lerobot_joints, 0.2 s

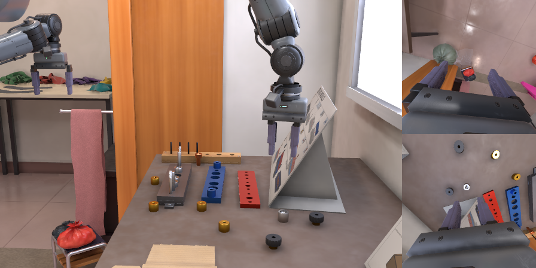R joints 46 117 -119 90 -20 19 91, -16 -723 178, 1 1 -100, 36 93 1, 40. L joints 26 -13 -42 86 21 -115 25, 457 -76 249, 0 0 -100, 0 100 0, 94. Torso joints 560. Base. Camera -973 -480 466, 97 -5 -25, -5 -100 0
{"right_j1.pos": 45.8, "right_j2.pos": 117.2, "right_j3.pos": -118.6, "right_j4.pos": 90.2, "right_j5.pos": -20.3, "right_j6.pos": 18.8, "right_j7.pos": 91.1, "right_grip.pos": 42, "left_j1.pos": 26.1, "left_j2.pos": -12.9, "left_j3.pos": -42.5, "left_j4.pos": 85.9, "left_j5.pos": 20.5, "left_j6.pos": -115.1, "left_j7.pos": 24.6, "left_grip.pos": 100, "t1.pos": 559.9, "forward.pos": 0.0, "left.pos": 0.0, "turn_left.pos": 0.0}

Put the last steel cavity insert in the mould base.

{"right_j1.pos": 52.8, "right_j2.pos": 109.2, "right_j3.pos": -131.1, "right_j4.pos": 82.8, "right_j5.pos": -13.6, "right_j6.pos": 18.7, "right_j7.pos": 98.5, "right_grip.pos": 42, "left_j1.pos": 26.1, "left_j2.pos": -12.9, "left_j3.pos": -42.5, "left_j4.pos": 85.9, "left_j5.pos": 20.5, "left_j6.pos": -115.1, "left_j7.pos": 24.6, "left_grip.pos": 100, "t1.pos": 559.9, "forward.pos": -0.1, "left.pos": 0.0, "turn_left.pos": 0.0}
